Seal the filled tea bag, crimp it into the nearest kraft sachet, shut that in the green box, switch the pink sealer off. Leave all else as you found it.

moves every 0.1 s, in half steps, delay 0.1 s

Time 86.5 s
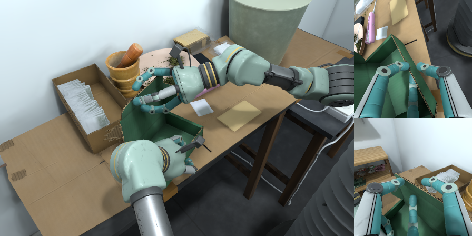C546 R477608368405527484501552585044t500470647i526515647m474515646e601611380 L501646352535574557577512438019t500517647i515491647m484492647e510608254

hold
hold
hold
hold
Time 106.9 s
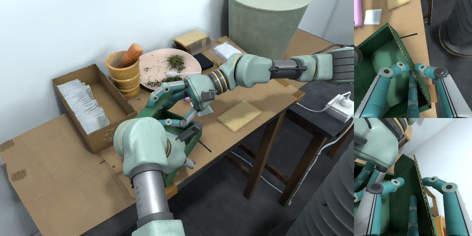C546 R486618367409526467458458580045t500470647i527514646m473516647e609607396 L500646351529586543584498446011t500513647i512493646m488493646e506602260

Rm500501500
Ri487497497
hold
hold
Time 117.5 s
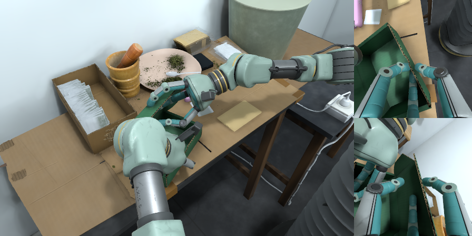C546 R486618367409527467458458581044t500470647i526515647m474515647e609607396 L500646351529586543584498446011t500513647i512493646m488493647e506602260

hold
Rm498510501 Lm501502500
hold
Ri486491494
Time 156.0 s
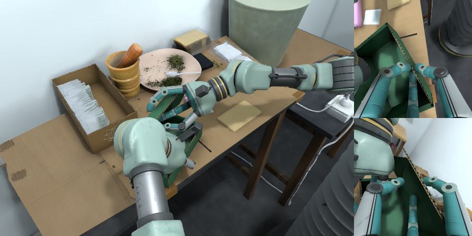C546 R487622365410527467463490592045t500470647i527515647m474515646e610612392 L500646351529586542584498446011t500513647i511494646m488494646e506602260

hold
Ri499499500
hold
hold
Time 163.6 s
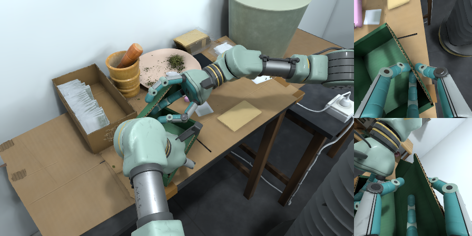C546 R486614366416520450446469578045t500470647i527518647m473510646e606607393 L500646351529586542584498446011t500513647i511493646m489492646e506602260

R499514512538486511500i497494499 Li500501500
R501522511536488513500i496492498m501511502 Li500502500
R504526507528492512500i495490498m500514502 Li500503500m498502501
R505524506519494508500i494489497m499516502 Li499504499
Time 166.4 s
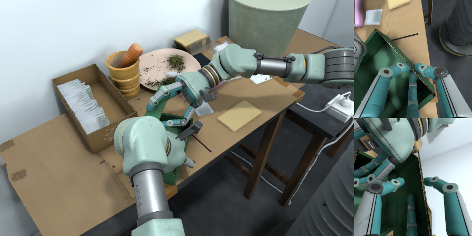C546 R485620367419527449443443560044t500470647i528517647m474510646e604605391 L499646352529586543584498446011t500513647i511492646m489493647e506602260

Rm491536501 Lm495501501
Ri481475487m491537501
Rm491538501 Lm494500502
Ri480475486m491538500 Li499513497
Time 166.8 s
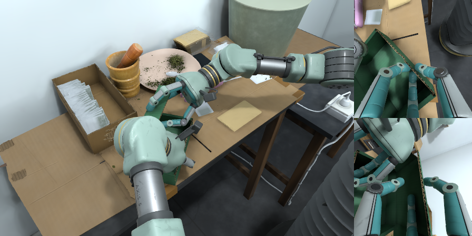C546 R485620367419527448443444560044t500470647i527517647m473510646e604605391 L499646352529586543584498446011t500513647i511492646m489493646e506602260

Rm491539500
Rm492540499 Li499514497m495501501
Rm492540499 Li499514496
Ri480478487m493535498 Li500514496
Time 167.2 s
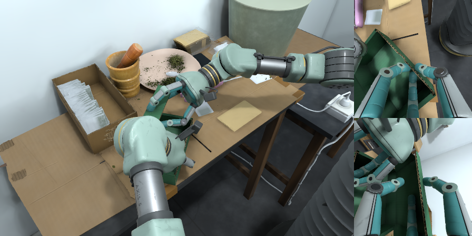C546 R485619367419527449443443560045t500470647i527513646m473517647e604605391 L499646352529586543584499446012t500513647i511493647m487493647e506602260

Ri488488492m497518497 Lt500499499
Ri510512508m502505499 Li502508498m499500500
Ri516521512m506500500 Lt500496498i502507499
Ri516518510m508495500 Li503505499m500500499
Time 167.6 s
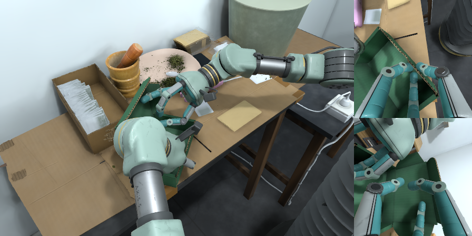C546 R485620368418527449444442559050t500470647i511494637m467546646e604605391 L499646351529586542584498446012t500517648i509498645m485494647e506602260

Ri508512504m509492499 Lt500495498
Rm508489499 Lt500494497i504504500m501500500
Rm506488499 Li504503500
Rm501484500 Lt500494497i504502501
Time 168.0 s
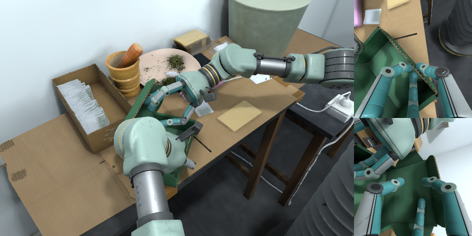C546 R485620368418527449444441559053t500470647i525514646m477537646e604605391 L500646351529586542584498446011t500516647i510498645m487494646e506602260

Rm498486501 Lt500494497i504501501
Lt500493497i505501502
Rm496492500 Li505501502
Li505500502
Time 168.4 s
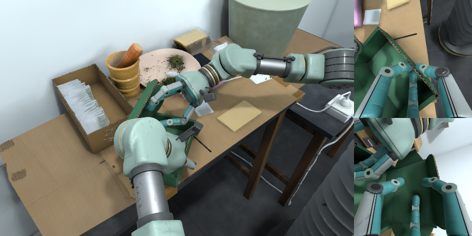C546 R485620368418527449444441559045t500470647i525515646m477521646e604605391 L500646351529586542584498446011t500515647i510496645m488493647e506602260

Rm498496500 Lm501500500
Lt500494498i504501502
Li504501502
hold
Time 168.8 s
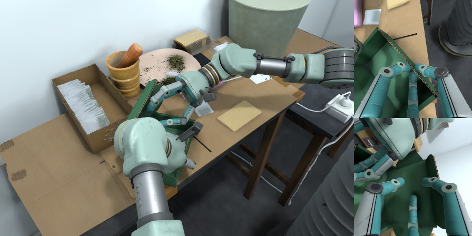C546 R485620368418527449444441559044t500470647i525515646m474515646e604605391 L500646351529586542584498446011t500513646i512494646m488493647e506602260

hold
Lm499500500
hold
Lt500496498i502502500
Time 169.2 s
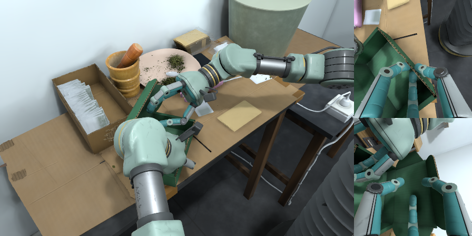C546 R485620368418527449444441559044t500470647i525515646m474515646e604605391 L500646351529586542584498446011t500513646i513493647m489493647e506602260

hold
hold
Lt500497498
hold
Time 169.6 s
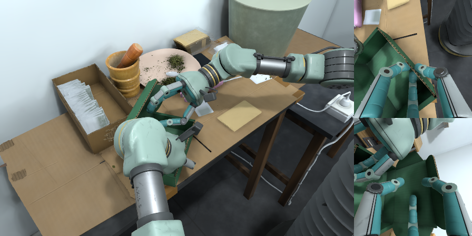C546 R485620368418527449444441559044t500470647i525515646m474515646e604605391 L500646351529586542584498446011t500512646i513493647m489493647e506602260

Li501502500
Lt500497499
hold
hold
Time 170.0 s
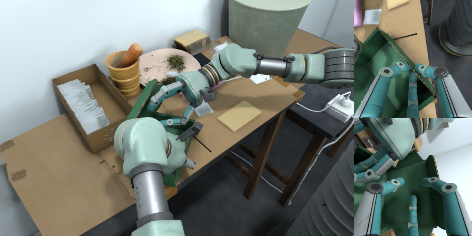C546 R485620368418527449444441559044t500470647i525515646m474515646e604605391 L500646351529586542584498446011t500513646i512493647m488493647e506602260

Li501502499
hold
Lt500498499m499501500
hold
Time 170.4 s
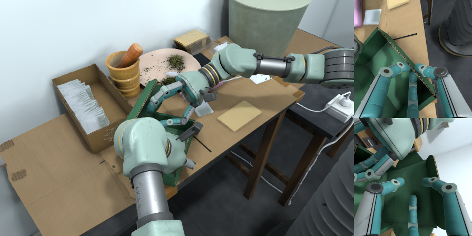C546 R485620368418527449444441559044t500470647i525515646m474515646e604605391 L500646351529586542584498446011t500513646i512493646m488493647e506602260

hold
hold
hold
Lt500498499
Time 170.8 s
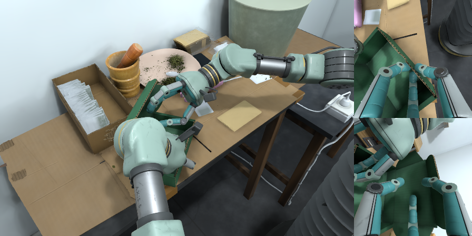C546 R485620368418527449444441559044t500470647i525515646m474515646e604605391 L500646351529586542584498446011t500513646i512493646m488494647e506602260

Li500502501
hold
hold
hold
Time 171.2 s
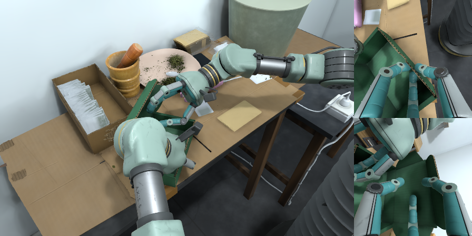C546 R485620368418527449444441559044t500470647i525515646m474515646e604605391 L500646351529586542584498446011t500513646i512494647m488494647e506602260

Lt500499499i501501500
hold
Lm500499500
hold
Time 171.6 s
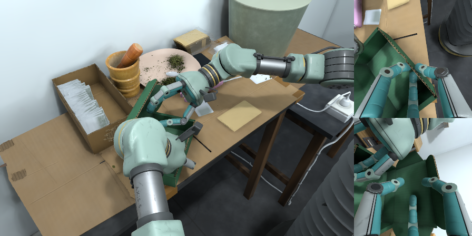C546 R485620368418527449444441559044t500470647i525515646m474515646e604605391 L500646351529586542584498446011t500513646i512494647m488494647e506602260

hold
hold
Lt500498500i501501499
hold
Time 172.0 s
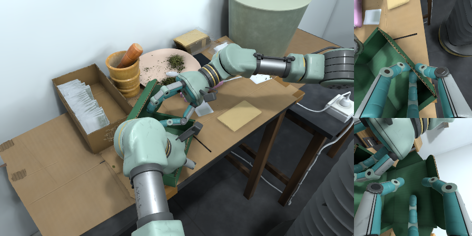C546 R485620368418527449444441559044t500470647i525515646m474515646e604605391 L500646351529586542584498446011t500514646i512493647m488493647e506602260

hold
hold
Li500501500m500501500
hold
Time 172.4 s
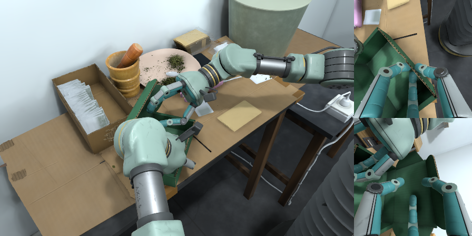C546 R485620368418527449444441559044t500470647i525515646m474515646e604605391 L500646351529586542584498446011t500513647i512493646m488493647e506602260

hold
Lt500499499
hold
hold
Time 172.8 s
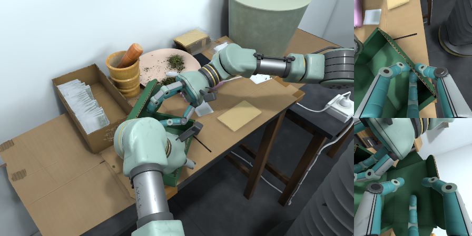C546 R485620368418527449444441559044t500470647i525515646m474515646e604605391 L500646351529586542584498446011t500513647i512493646m488493647e506602260

Li500501501
hold
hold
Lt500499500
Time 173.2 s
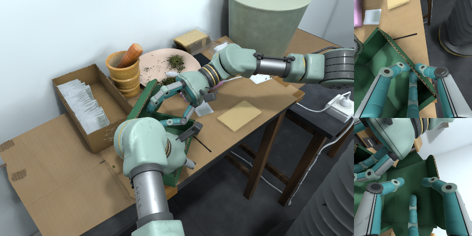C546 R485620368418527449444441559044t500470647i525515646m474515646e604605391 L500646351529586542584498446011t500513646i512493647m488494647e506602260

hold
hold
hold
Li501501499
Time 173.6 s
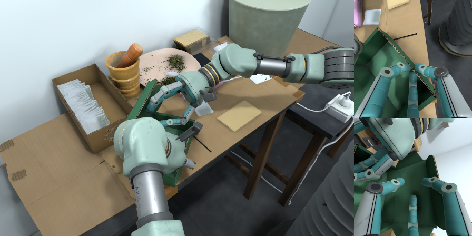C546 R485620368418527449444441559044t500470647i525515646m474515646e604605391 L500646351529586542584498446011t500513647i511493647m488494647e506602260

hold
hold
hold
hold
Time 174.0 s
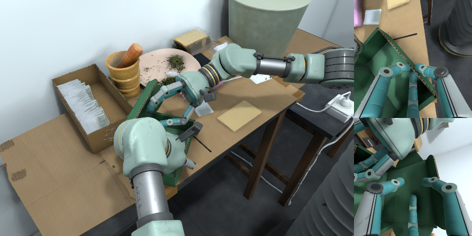C546 R485620368418527449444441559044t500470647i525515646m474515646e604605391 L500646351529586542584498446011t500513647i512493646m488494646e506602260

Lm500499500
hold
Lt500499499
hold
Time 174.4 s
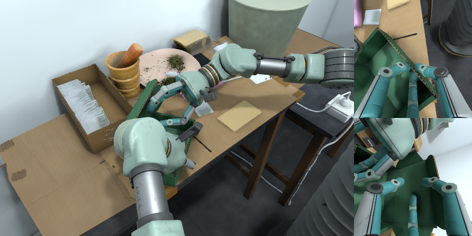C546 R485620368418527449444441559044t500470647i525515646m474515646e604605391 L500646351529586542584498446011t500513647i512493646m489493647e506602260

hold
hold
Li500502501
hold
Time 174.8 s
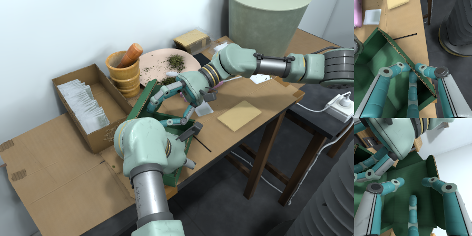C546 R485620368418527449444441559044t500470647i525515646m474515646e604605391 L500646351529586542584498446011t500513646i512493646m489493647e506602260

Lt500499500
hold
hold
hold
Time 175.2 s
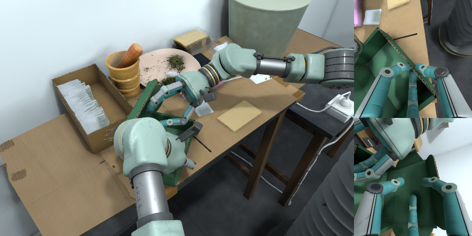C546 R485620368418527449444441559044t500470647i525515646m474515646e604605391 L500646351529586542584498446011t500514647i511494647m489493647e506602260

Li501501499
hold
hold
hold
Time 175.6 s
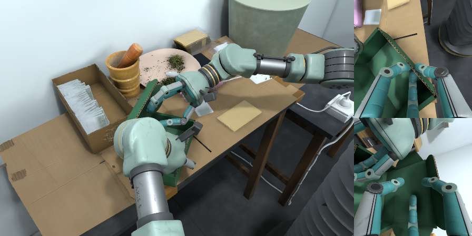C546 R485620368418527449444441559044t500470647i525515646m474515646e604605391 L500646351529586542584498446011t500514647i512493647m489493647e506602260

Lm500501500
hold
hold
hold
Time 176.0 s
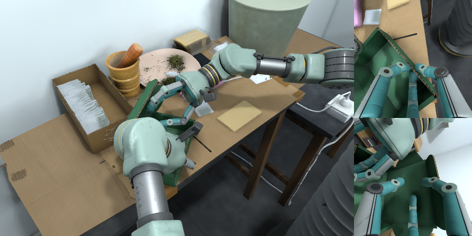C546 R485620368418527449444441559044t500470647i525515646m474515646e604605391 L500646351529586542584498446011t500514647i512493646m489493646e506602260

hold
hold
Li500501500
hold
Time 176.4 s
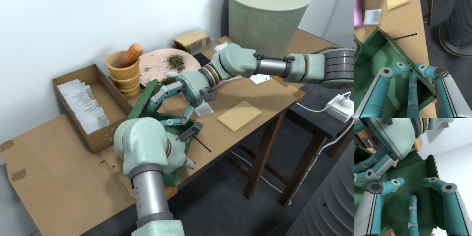C546 R485620368418527449444441559044t500470647i525515646m474515646e604605391 L500646351529586542584498446011t500514647i512493646m489493646e506602260

hold
hold
hold
hold
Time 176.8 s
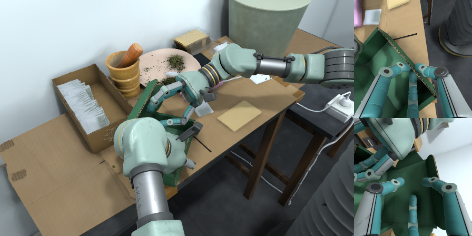C546 R485620368418527449444441559044t500470647i525515646m474515646e604605391 L500646351529586542584498446011t500514647i512493646m489494646e506602260

hold
hold
hold
hold
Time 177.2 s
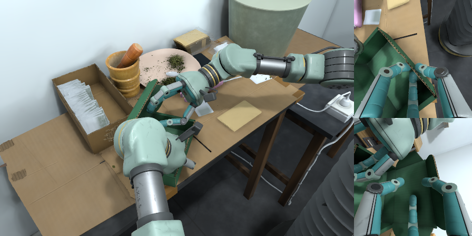C546 R485620368418527449444441559044t500470647i525515646m474515646e604605391 L500646351529586542584498446011t500514647i512493646m489494646e506602260

hold
hold
hold
hold
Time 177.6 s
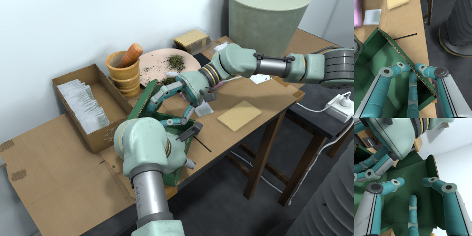C546 R485620368418527449444441559044t500470647i525515646m474515646e604605391 L500646351529586542584498446011t500514647i512493646m489494646e506602260

hold
hold
Lt500498499
hold
